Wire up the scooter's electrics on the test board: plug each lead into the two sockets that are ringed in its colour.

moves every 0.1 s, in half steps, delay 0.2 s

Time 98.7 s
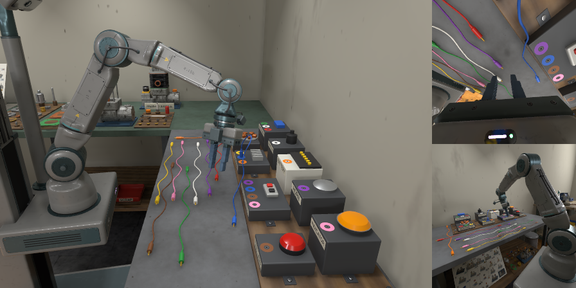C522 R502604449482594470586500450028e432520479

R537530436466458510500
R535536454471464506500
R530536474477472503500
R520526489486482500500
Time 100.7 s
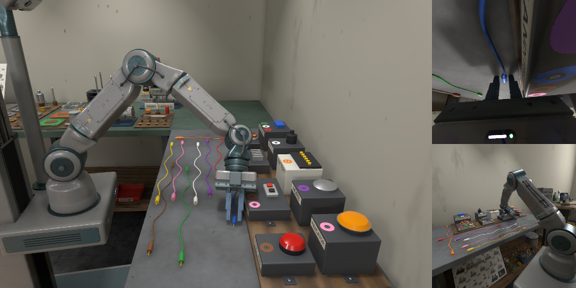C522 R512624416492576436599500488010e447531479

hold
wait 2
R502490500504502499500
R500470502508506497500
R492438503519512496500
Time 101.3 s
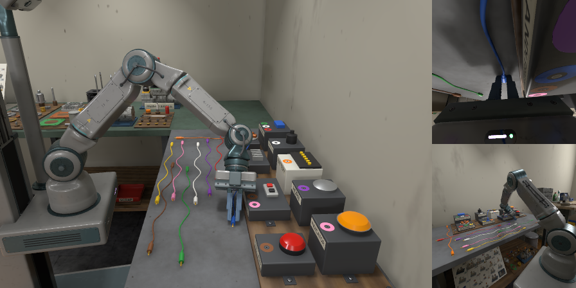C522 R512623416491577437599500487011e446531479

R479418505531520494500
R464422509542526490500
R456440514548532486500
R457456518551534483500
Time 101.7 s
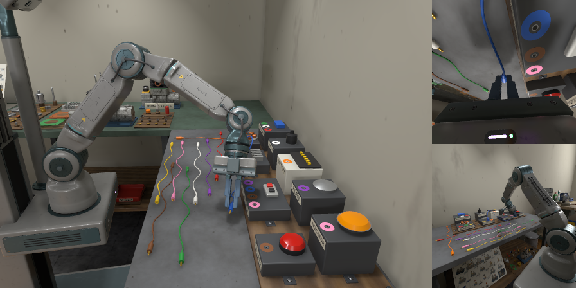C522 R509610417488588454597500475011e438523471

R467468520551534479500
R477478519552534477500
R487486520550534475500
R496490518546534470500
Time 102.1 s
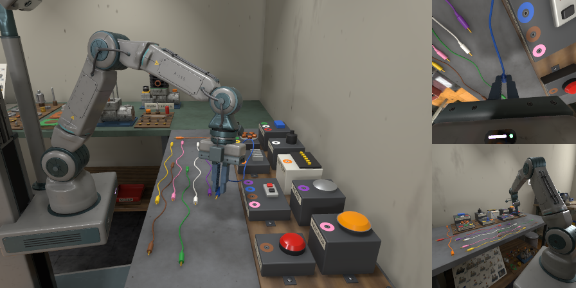C522 R502602421495599490588499452011e427517462

R499492520543532467500
R502488518541532465500
R504486519541534463500
R505482521538534459500
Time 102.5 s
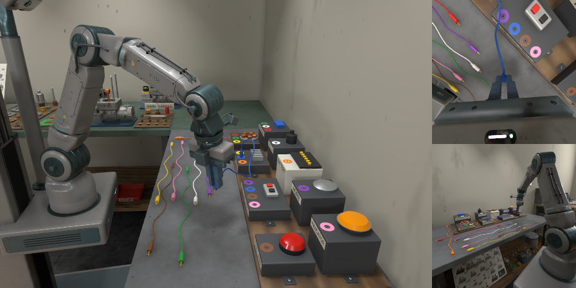C522 R501600425518597519574500433011e419513456

R515480524534534458500
R547486537532532458500
R580498547528528459500
R598516552520522468500
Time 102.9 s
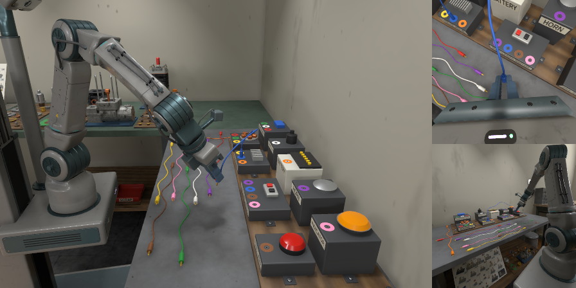C522 R505596430550580533556500417011e410510455

R593526547513518476500
R570532534508510485500
R542532520503506492500
R519520509
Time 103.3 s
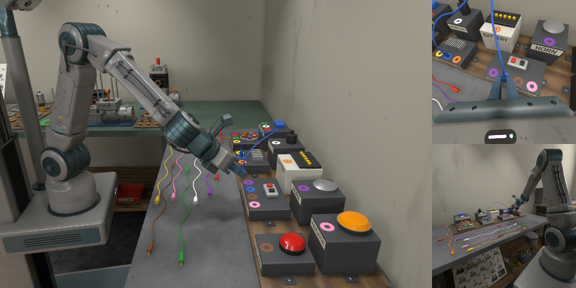C522 R523601439567566534545500411011e418513453

R505508505500500498500e509504505
hold
hold
hold
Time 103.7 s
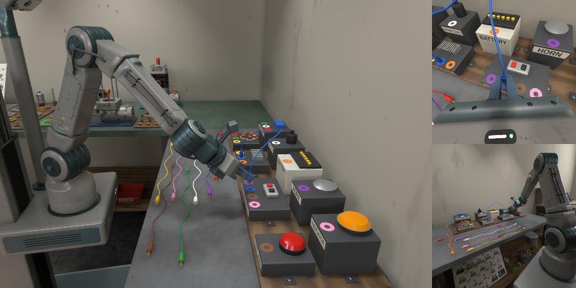C522 R525604441569564533544500410011e420514454

R502506500
R504512501
R504516501
R500516500
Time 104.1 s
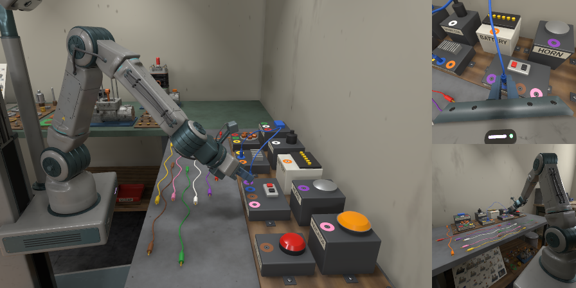C522 R525605441569564533544500410011e421515453

R498516500
R500516500
R500516500
R500518500
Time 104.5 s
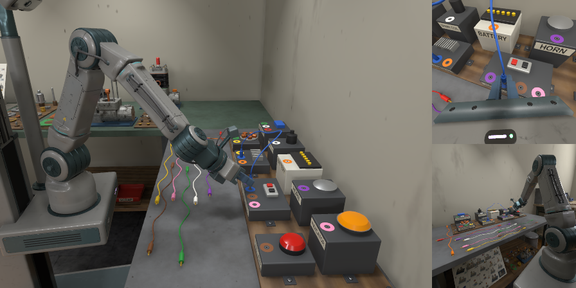C522 R525608441569564534544500410011e423516453

R500522500500500500500
R500524500
R500530500
R500530502
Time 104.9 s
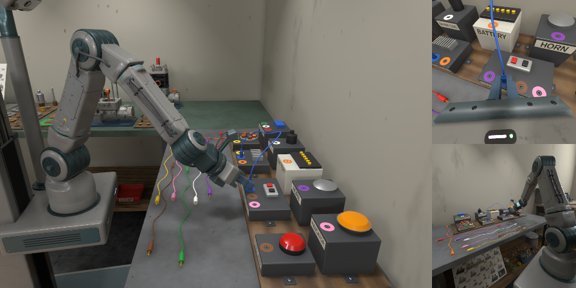C522 R525610440570563534544499410011e424516452

R500528502
R500526502
R500512502
R500500502
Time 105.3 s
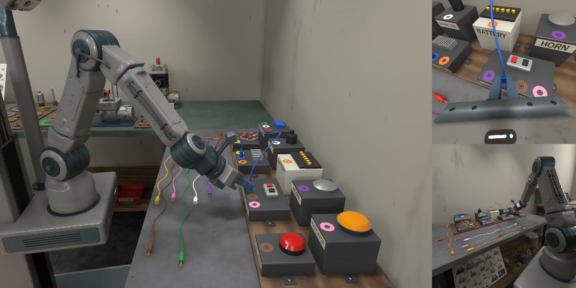C522 R525610440571562534544499410011e425517451

R500498502
hold
hold
hold
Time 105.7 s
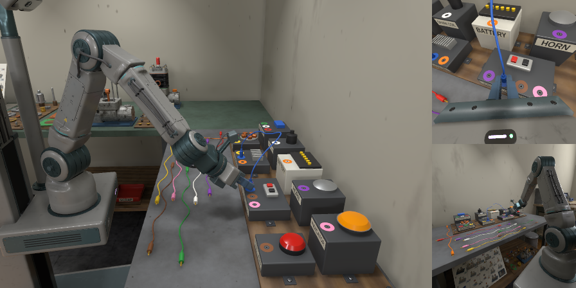C522 R525610440569564533544500410011e424516452

hold
R500496500500500500510
hold
R498498500
hold
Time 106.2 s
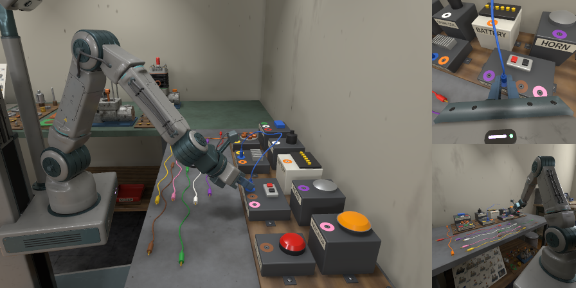C522 R526610441569564533544500410021e424516452

R496498497
R487488492
R470474486500498502500
R443458474497492510500
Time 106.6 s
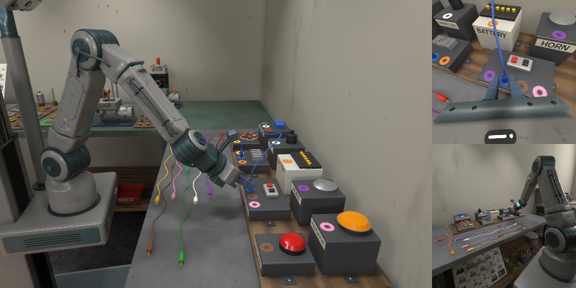C522 R524609440569564533544500410021e423516452

R426450468489484521500
R416452464479474534500
R418462477472468543500
R435478505467466546500
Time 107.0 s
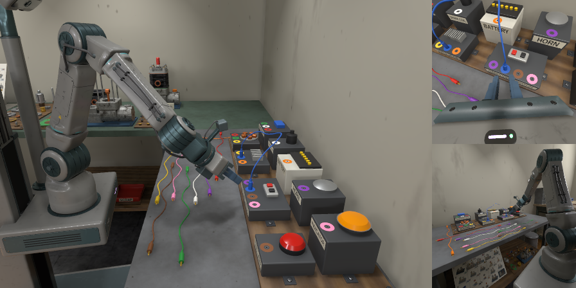C522 R511600434557574535553499415021e413511455

R454492540464466545508
R476506571460466543500
R490514591458466539500
R494518602457464536500
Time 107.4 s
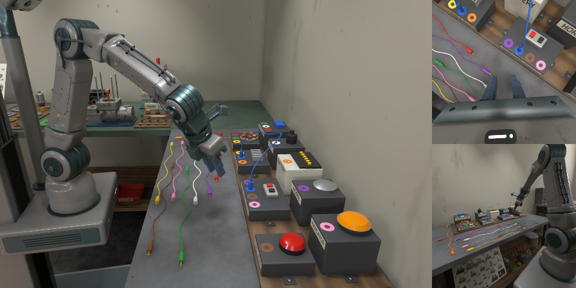C522 R501597440524594524572500430029e412510460

R496518604455464534500
R498516605454466530500
R498516603452466528500
R500516603450464524500
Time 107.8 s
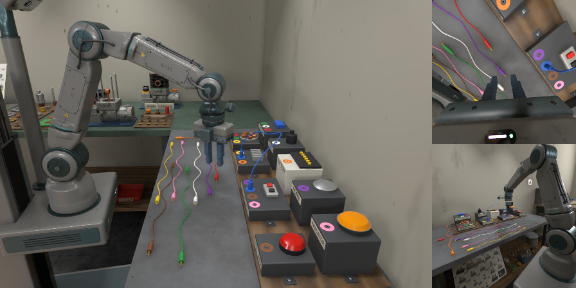C522 R500601461498600495587500450029e418512470

R504518603449464521500
R508518602449466517500e544540591
R512520592450468513500
R510530572452470510500
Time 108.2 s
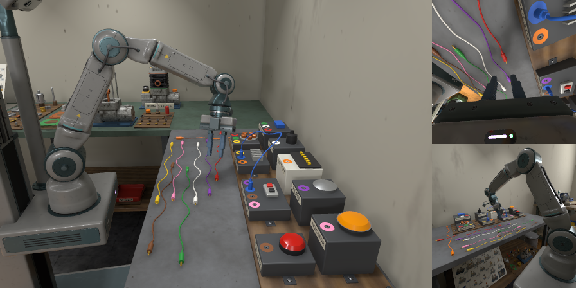C522 R500604482489591459596500473029e427519486

R508538547457472506500
R505540521467478504500
R502532502480486501500
R501520494492494501500
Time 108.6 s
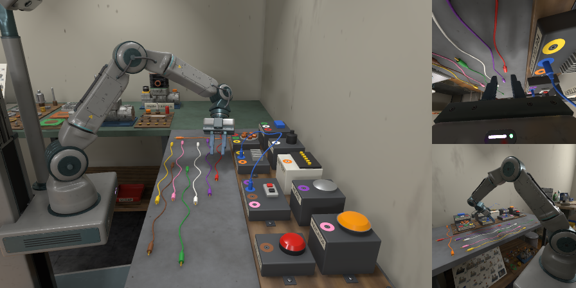C522 R502611493495573432600500493029e433527501

hold
hold
hold
R497504479500500500491
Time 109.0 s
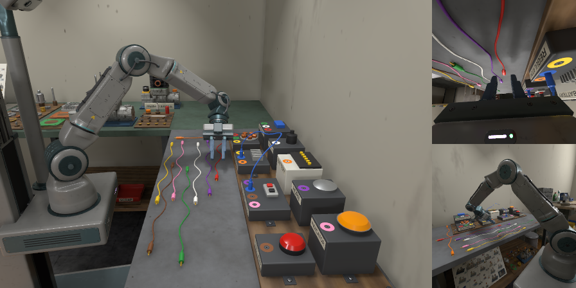C522 R502614492497571429600500496029e433529503

R495512459
R495524433500502500500
R496536425
R496540441
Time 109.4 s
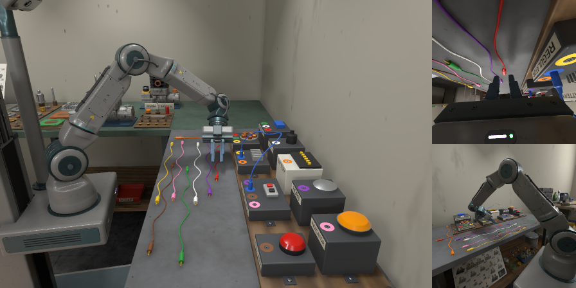C522 R501616485497571429600500495020e433527500

R498536471
R499524494
R500512498
hold
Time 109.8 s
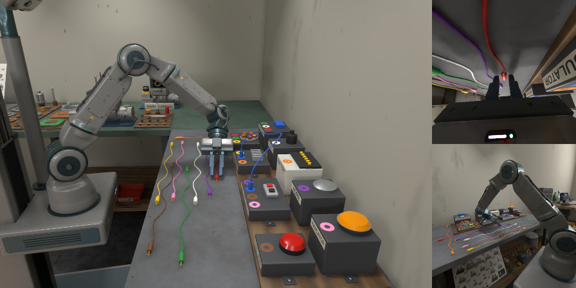C522 R501623477496571429600500495020e435528498

R500502500500500500481
hold
hold
hold
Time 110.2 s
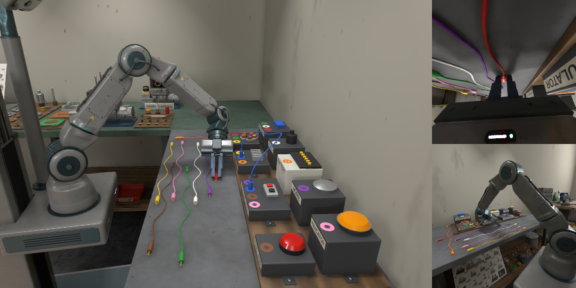C522 R501623477496571429600500495010e435528499

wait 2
R500486500504502501500
R500466502508508499500
R497438510521516497500
R495422524531526494500
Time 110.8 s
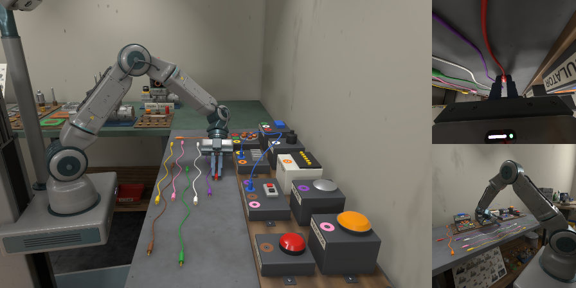C522 R501621477495572431600500492010e434527497

R492426541542534492500
R490440555546538490500
R492450561548540486500
R494452562549540482500
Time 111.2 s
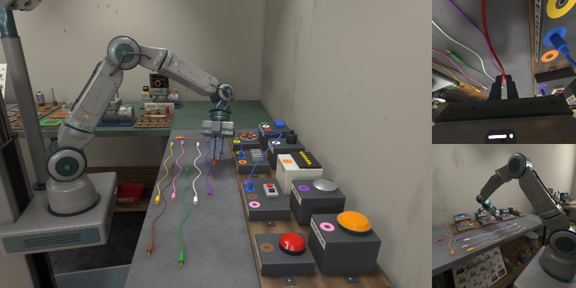C522 R499606485487588454596499471010e429520489

R496452562547540478500
R496454562544540474500
R496454562542540471500
R498452562541540469500
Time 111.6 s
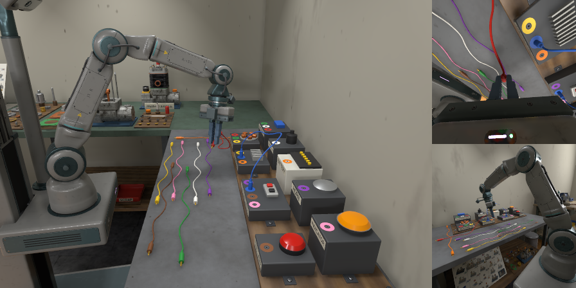C522 R498597498493599488584500445010e420515482

R500452563539540467500
R500452563535540462500
R502450561532540460500
R510450562530540460500
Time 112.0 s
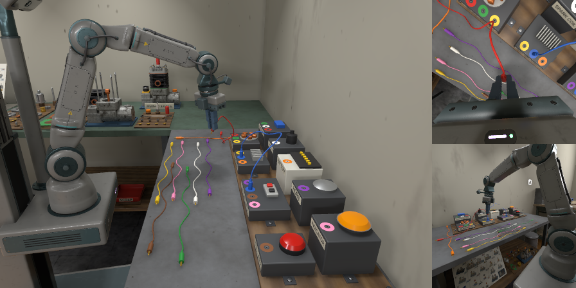C522 R498587510517598514564500424010e406509477

R542456564526538459500
R578464563522534461500
R611476558515528468500
R629486548509520475500
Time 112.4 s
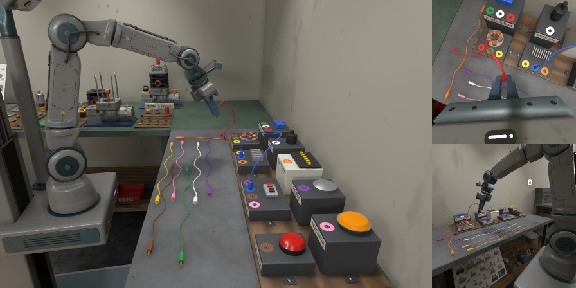C522 R506578523548585522542500409010e399507476

R638494539506514483500
R639498533504512484500
R635504531504512486500
R625516529504510486500
